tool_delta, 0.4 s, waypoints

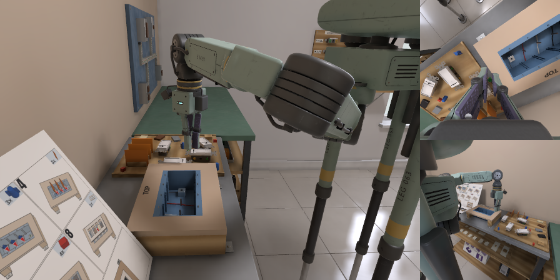R -49 276 677, 0 100 1, -48 1 -88, 8. Base. Camera 405, 1 37 93, 100 -2 0

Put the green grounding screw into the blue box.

R524566519499500482500 B500499500
